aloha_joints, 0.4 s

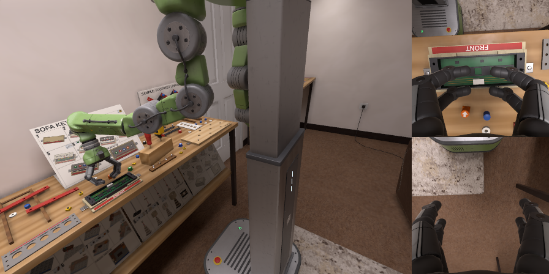R joints 101 -21 19 67 160 77 57, 68 -424 624, -1 0 -100, 100 -1 -1, 126, tips 18 -74 147, 18 74 147, -18 74 147, -18 -74 147. L joints 26 -4 65 33 122 135 7, 462 408 874, -29 2 -96, 7 100 0, 28, tips 18 22 131, 18 -22 131, -18 -23 130, -18 23 131. Torso joints 774. Base. Camera -275 609 1330, 60 -68 -43, -78 -62 -9
[0.462, -0.062, 1.132, 0.570, 2.126, 2.361, 0.129, 0.22, 0.018, 0.022, 0.131, 0.018, -0.022, 0.131, -0.018, -0.023, 0.130, -0.018, 0.023, 0.131, 1.758, -0.366, 0.326, 1.175, 2.797, 1.343, 0.997, 1.00, 0.018, -0.074, 0.147, 0.018, 0.074, 0.147, -0.018, 0.074, 0.147, -0.018, -0.074, 0.147, 0.774, 0.000, 0.000, 0.000]

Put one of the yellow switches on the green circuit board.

[0.452, -0.024, 1.146, 0.519, 2.173, 2.170, -0.235, 0.22, 0.018, 0.022, 0.131, 0.018, -0.023, 0.131, -0.018, -0.023, 0.130, -0.018, 0.022, 0.131, 1.760, -0.359, 0.320, 1.166, 2.802, 1.334, 0.997, 1.00, 0.018, -0.074, 0.147, 0.018, 0.074, 0.147, -0.018, 0.074, 0.147, -0.018, -0.074, 0.147, 0.777, 0.000, 0.000, 0.000]
